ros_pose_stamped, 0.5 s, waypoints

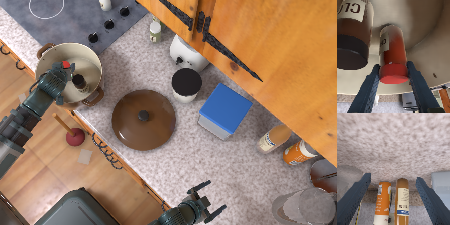R 626 -328 106, 68 -19 -71, 27 96 0, 80. L 597 383 95, 41 52 -75, -77 63 1, 45. Camera 436 -258 1209, 25 20 -95, 69 -73 3
right_pose: {position: {x: 0.6264, y: -0.3278, z: 0.1055}, orientation: {x: 0.124, y: 0.915, z: -0.053, w: 0.379}}
right_gripper: {position: 0.0800}
left_pose: {position: {x: 0.5971, y: 0.3831, z: 0.0949}, orientation: {x: -0.399, y: 0.846, z: 0.156, w: 0.317}}
left_gripper: {position: 0.0448}

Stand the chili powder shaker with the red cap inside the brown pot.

right_pose: {position: {x: 0.6257, y: -0.3282, z: 0.0968}, orientation: {x: 0.124, y: 0.915, z: -0.053, w: 0.380}}
left_pose: {position: {x: 0.5963, y: 0.3829, z: 0.0863}, orientation: {x: -0.399, y: 0.846, z: 0.156, w: 0.318}}
left_gripper: {position: 0.0349}
